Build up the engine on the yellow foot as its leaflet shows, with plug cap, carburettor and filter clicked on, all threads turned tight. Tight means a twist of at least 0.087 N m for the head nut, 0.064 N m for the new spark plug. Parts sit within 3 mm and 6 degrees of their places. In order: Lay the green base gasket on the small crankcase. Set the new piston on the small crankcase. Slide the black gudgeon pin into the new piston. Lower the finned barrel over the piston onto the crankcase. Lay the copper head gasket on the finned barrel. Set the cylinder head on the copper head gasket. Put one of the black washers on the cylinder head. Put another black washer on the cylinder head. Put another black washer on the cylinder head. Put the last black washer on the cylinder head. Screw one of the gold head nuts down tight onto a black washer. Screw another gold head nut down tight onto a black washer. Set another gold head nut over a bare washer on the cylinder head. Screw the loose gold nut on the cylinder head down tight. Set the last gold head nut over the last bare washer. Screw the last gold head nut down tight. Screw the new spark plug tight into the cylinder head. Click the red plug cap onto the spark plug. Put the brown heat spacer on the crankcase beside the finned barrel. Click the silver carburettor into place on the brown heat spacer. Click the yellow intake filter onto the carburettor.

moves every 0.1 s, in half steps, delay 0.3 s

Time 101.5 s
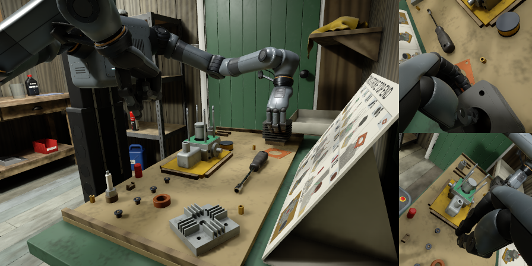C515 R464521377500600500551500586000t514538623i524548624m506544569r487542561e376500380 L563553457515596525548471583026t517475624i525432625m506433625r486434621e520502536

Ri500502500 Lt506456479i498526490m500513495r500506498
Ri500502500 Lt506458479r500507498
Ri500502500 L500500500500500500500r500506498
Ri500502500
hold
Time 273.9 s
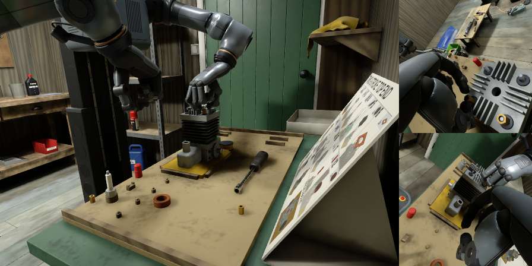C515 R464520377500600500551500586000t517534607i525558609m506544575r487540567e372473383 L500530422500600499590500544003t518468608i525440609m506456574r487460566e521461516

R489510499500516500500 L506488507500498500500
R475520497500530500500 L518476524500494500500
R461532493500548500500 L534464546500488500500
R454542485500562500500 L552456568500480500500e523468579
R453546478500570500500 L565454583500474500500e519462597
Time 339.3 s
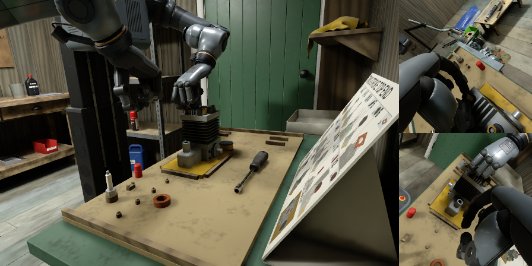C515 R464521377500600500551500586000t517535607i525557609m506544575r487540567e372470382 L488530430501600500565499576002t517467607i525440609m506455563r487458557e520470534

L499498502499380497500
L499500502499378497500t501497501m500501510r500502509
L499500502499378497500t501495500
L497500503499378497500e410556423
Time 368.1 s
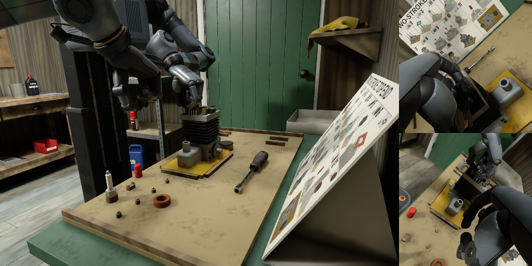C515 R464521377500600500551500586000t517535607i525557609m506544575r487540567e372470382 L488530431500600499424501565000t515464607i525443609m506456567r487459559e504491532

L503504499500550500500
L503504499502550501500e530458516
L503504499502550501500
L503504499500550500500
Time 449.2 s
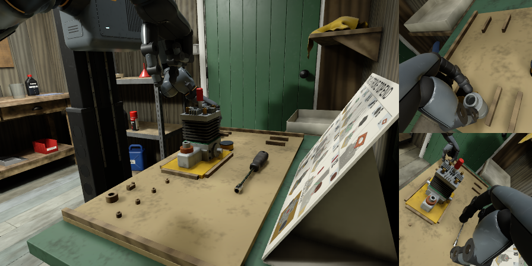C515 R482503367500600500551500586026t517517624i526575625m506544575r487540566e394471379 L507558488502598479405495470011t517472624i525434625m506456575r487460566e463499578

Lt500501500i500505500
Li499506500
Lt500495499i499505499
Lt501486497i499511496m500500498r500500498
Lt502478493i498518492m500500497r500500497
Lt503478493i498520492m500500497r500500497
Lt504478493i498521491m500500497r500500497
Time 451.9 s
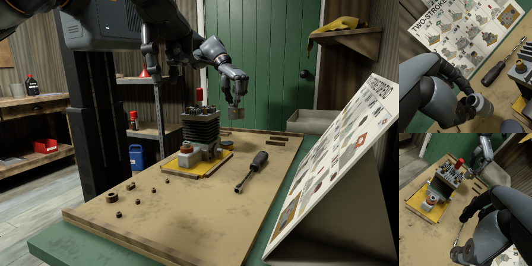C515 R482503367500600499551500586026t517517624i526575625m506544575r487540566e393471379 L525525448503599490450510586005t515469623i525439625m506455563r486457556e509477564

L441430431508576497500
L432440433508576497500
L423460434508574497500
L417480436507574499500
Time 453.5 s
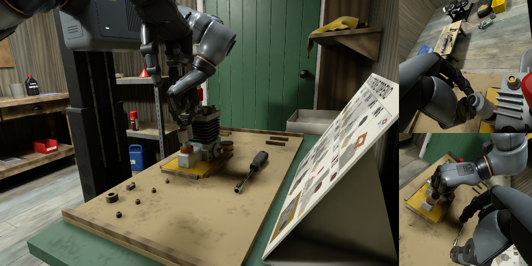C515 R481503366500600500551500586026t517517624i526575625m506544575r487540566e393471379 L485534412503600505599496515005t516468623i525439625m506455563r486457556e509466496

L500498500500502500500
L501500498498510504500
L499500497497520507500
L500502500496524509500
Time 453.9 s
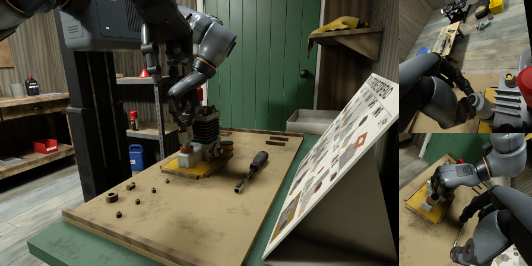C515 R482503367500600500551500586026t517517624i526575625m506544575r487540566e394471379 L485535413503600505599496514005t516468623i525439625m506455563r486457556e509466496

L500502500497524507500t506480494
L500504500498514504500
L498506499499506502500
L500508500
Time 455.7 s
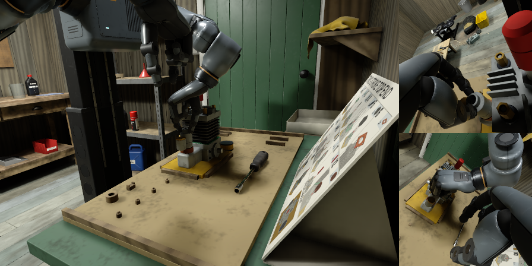C515 R481503367500600500551500586026t517517624i526575625m506544575r487540566e394471379 L485540412497600502600503495005t517469624i525439625m506455563r486457556e502468489

Lt502480493
hold
hold
hold
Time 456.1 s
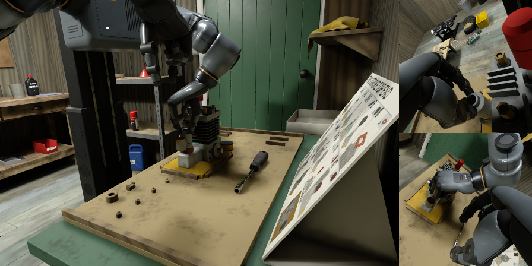C515 R481503367500600499551500586026t517517624i526575625m506544575r487540566e394471379 L485540412497600502600503495005t516469624i525439625m506455563r486457556e502467489

L504516502
L504508502
L504502502
L502496501
L502494501
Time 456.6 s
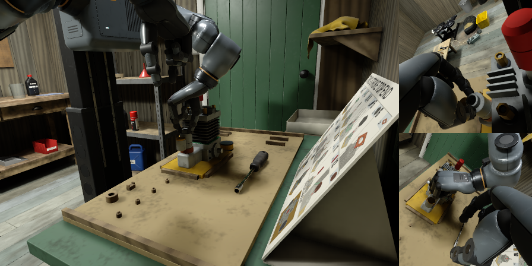C515 R481503367500600500551500586026t517517624i526575625m506544575r487540566e393471379 L485540412497600502600503496005t515469623i525439625m506455563r486457556e502467489

hold
hold
L499498502
hold
hold
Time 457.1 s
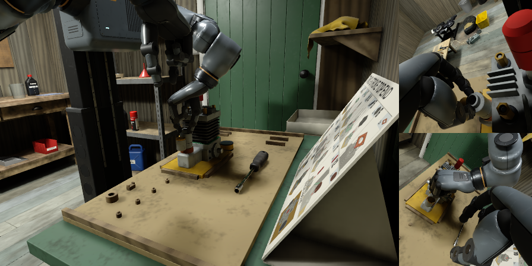C515 R481503367500600500551500586026t517517624i526575625m506544575r487540566e393471379 L485540412497600502600503496005t514468623i525439625m506455563r486457556e503467490

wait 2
R499500502
Lt505481493
hold
L499500502500500500500t504486496i499515494
Lt501496499i500504499
Lt500501500i500499500
Lt500501500i500498500
Lt500501500i500498500
L500500500t500502500i500498500
Lt501505500i501495500m500501502r500501502
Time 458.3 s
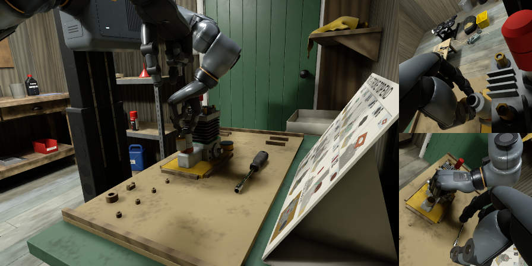C515 R481503367500600500551500586026t517517624i526575625m506544575r487540566e393471379 L485540412497600502600503496007t514470623i525438625m506455563r486457556e503467490

Lt502505500m500501507r500502506
Lt502503500m500501508r500503507
Lm500501507r500501506
L500498500t501500500m500500505r500500504
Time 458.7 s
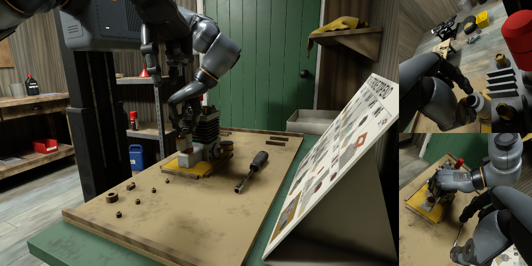C515 R481503367500600500551500586026t517517624i526575625m506544575r487540566e393471379 L485540412497600502600503496013t514474623i525434625m506456564r487458558e503467490

L502492501r500500503
L502486501
L502478501m500500501
L502474501
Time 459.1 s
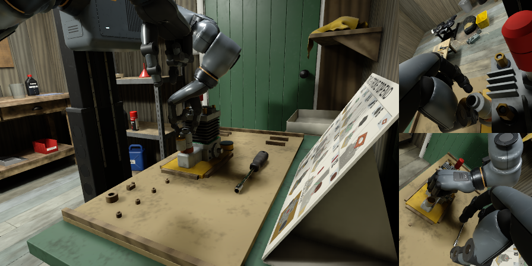C515 R481503367500600500551500586026t517517624i526575625m506544575r487540566e393471379 L485539412497600502600503496015t516476623i525432625m506457574r487460566e503467490

L500476500
L500484500
L500492500
hold
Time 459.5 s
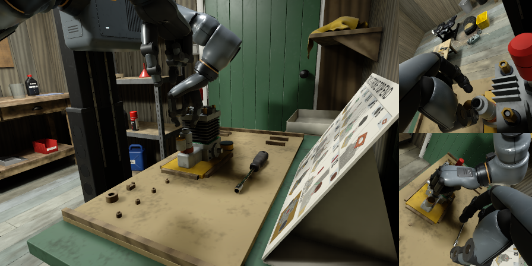C515 R481503367500600500551500586026t517517624i526575625m506544575r487540566e393471379 L485535412497600502600503496015t516476623i525432625m506457575r487460566e504466491

hold
L512490497500490500500t500503500i500496500
L528476495501476498500t501509500i501491500
L552458506501456498500t500514500i501486500
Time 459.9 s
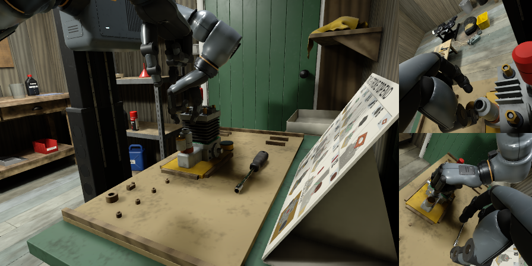C515 R481503367500600500551500586026t517517624i526575625m506544575r487540566e393471379 L485533412497600502600503496015t516476623i525432625m506457575r487460566e505465491

L569444523501440498500t500512500i501489500e565482585
L574438549501430498500e573478619
L570442574501426498500
L563458593501424498500
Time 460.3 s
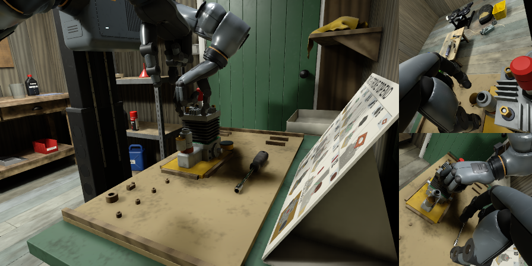C515 R481503366500600500551500586026t517517624i526575625m506544575r487540566e393471379 L493527412498600502598501519031t517486623i527420625m506457575r487460566e510464496

L557476601500424500500
L548504601500424500500
L544534597501424498500
L536566585501424498500
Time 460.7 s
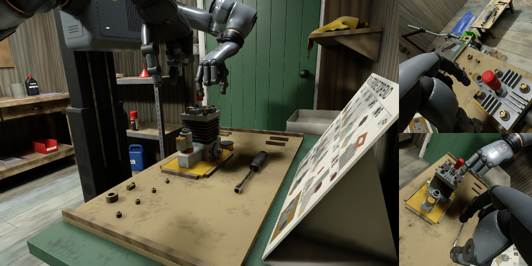C515 R482503367500600500551500586026t517517624i526575625m506544575r487540566e393471379 L510516431499600501568500573038t517491623i527417625m506457575r487460566e524458535

L528588568500426500500
L518606548500426500500
L510616531499426497500
L506618516499426497500
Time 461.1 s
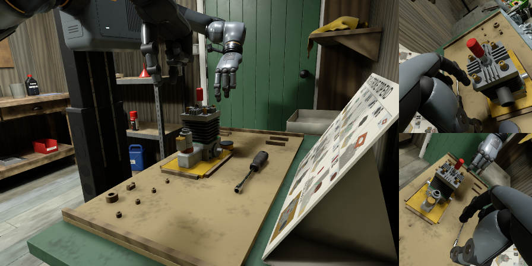C515 R481503367500600500551500586026t517517624i526575625m506544575r487540566e393471379 L518528449499600501518499598038t517491623i527417625m506457575r487460566e519460560

L504612506499432497500
L502588501499448497500
L500558500501466498500
L500530500501482498500
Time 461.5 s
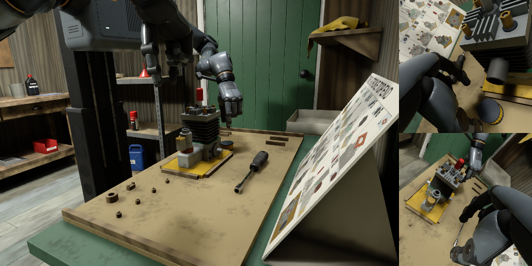C515 R481503367500600500551500586026t517517624i526575625m506544575r487540566e393471379 L520551454499600500466500594038t517491623i527417625m506457575r487460566e505482564

L501512498
hold
hold
L498510499501500498500
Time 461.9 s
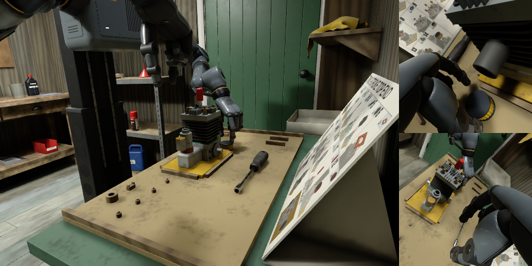C515 R481503367500600500551500586026t517517624i526575625m506544575r487540566e393471379 L520559454499600499451500587038t517491623i527417625m506457575r487460566e498490563

L498520499
L500522500
L500518500
L500512500
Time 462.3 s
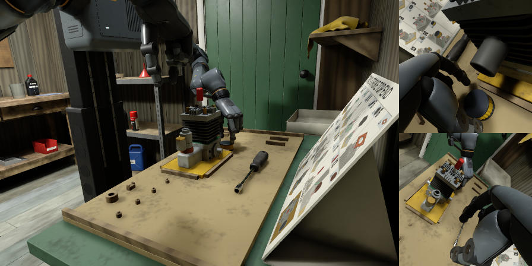C515 R481503367500600500551500586026t517517624i526575625m506544575r487540566e393471379 L520561453500600500451500587038t517491623i527417625m506457575r487460566e497491562

hold
hold
Lt500496500i500503500
Lt500494500i499505500
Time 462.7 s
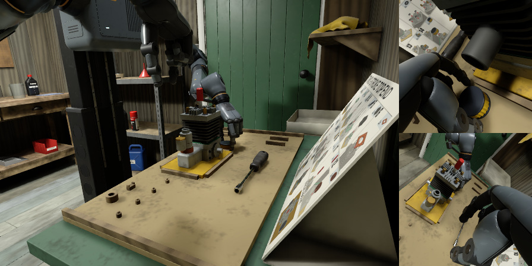C515 R481503367500600500551500586026t517517624i526575625m506544575r487540566e393471379 L520564453500600500451500587038t517491623i527417625m506457575r487460566e496492561

hold
Lt500497500i499505500
Lt500497500i499505500
Li499505500
Lt500501500i500502499
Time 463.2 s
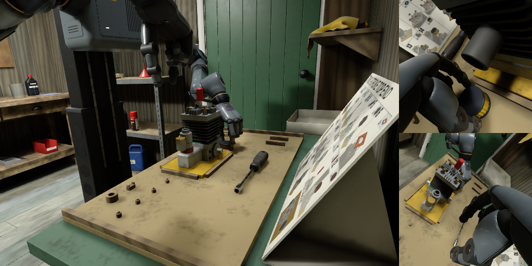C515 R481503367500600500551500586026t517517624i526575625m506544575r487540566e393471379 L520564453500600500451500587030t517486623i526421625m506457575r487460566e496492561

Lt501486498i499514497m500500499r500500499
Lt503471494i498527492m500500497r500500497
Lt504461488i497535486
Lt505463489m500500497r500500497
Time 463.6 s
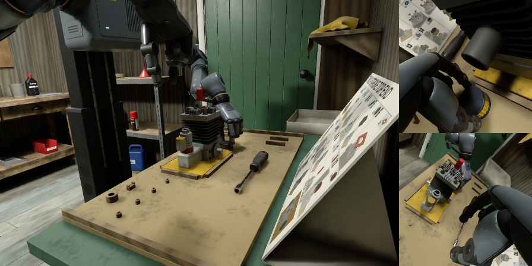C515 R481503367500600500551500586026t517517624i526575625m506544575r487540566e393471379 L520564453500600500451500587027t516485623i526426625m506457574r487460566e496492561

Lt507462488i497536486m500500497r500500497
Lm500500497r500500497
Lm500500497r500500497
hold
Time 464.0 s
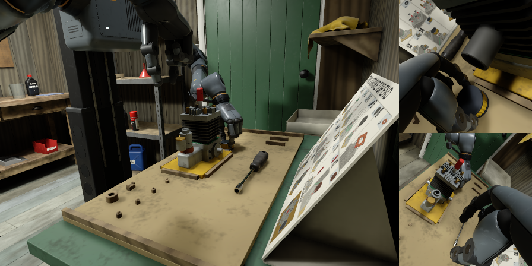C515 R481503367500600500551500586026t517517624i526575625m506544575r487540566e393471379 L520564453500600500451500587023t513482623i526428624m506456571r487460563e496492561

L500498500t509461487i497535485m500500497r500499497
L500492500
L501482498m500500497
L505458494m500499498r500499499
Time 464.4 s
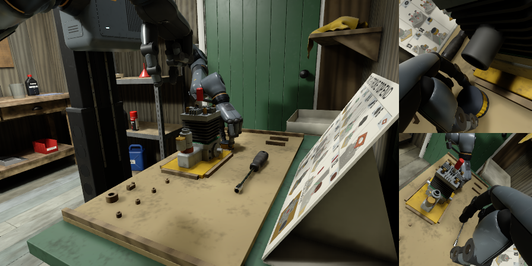C515 R481503367500600500551500586026t517517624i526575625m506544575r487540566e393471379 L520564453500600500451500587023t513482623i526428625m506456568r487460559e496492561

L508432486
L513406475
L514392465e545466479
L510384454t510461487r500499499e546466466
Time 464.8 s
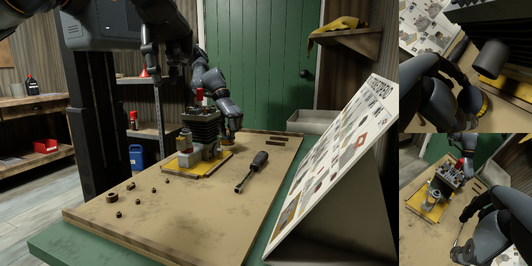C515 R481503367500600500551500586026t517517624i526575625m506544575r487540566e393471379 L521557453500600499451501587023t513482623i526428624m506456564r487458557e497491562

L503386446e542472456
L491392439
L479398431
L464412424
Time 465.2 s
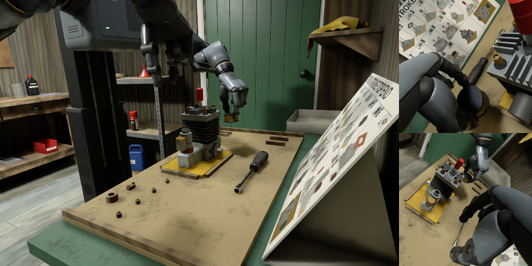C515 R482503367500600500551500586026t517517624i526575625m506544575r487540566e393471379 L523534445500600499451501587024t514482623i526428624m506455564r486457556e506485558

L450428418
L432458418
L420488424e489506409
L414524439e477516430
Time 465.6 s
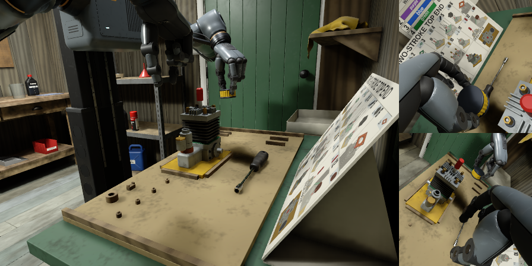C515 R482503367500600500551500586026t517517624i526575625m506544575r487540566e393471379 L517514429500600500451500587024t515482623i526428624m506455564r486457556e512481543

L412554457e468526450
L421578479
L435584497
L454568505
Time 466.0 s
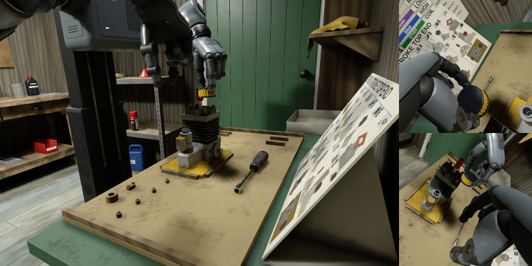C515 R481503366500600500551500586026t517517624i526575625m506544575r487540566e393471379 L500514414500600500451500587024t515482623i526428624m506455564r486457556e510483524

L473546507
L489524504
hold
L500500500
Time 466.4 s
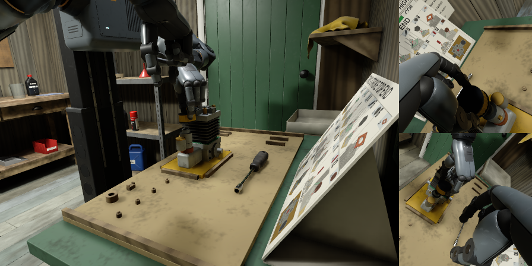C515 R481503367500600500551500586026t517517624i526575625m506544575r487540566e393471379 L488530413500600500451500587024t515482623i526428624m506455564r486457556e503490522

hold
L499500502501500503500
L499502502506500511500
L501506503511500518500t509461486i497536485m500500499
L502508501509500515500
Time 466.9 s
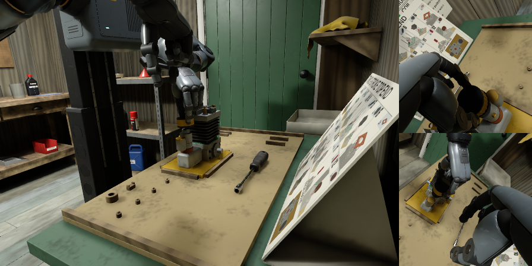C515 R482503367500600500551500586026t517517624i526575625m506544575r487540566e393471379 L487532414500600500451500587024t515482623i526428624m506455564r486457556e502491522

L500508500504500506500
L498508499
L498508499
L499510502
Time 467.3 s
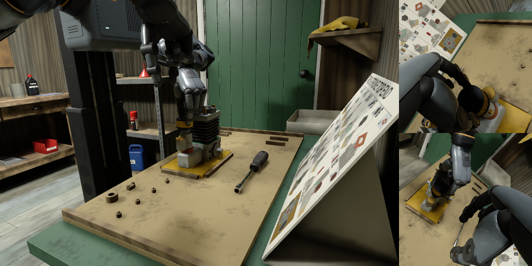C515 R481503367500600500551500586026t517517624i526575625m506544575r487540566e393471379 L487533414491599505451491587024t516482623i526428625m506455563r486457556e502491521

L500500500
hold
L500500500
hold
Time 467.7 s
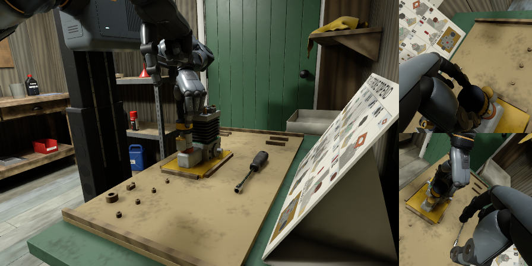C515 R481503367500600500551500586026t517517624i526575625m506544575r487540566e393471379 L486534414490599505451491587024t517482623i526428625m506455563r486457556e501491521

hold
hold
L500494500
L500488500
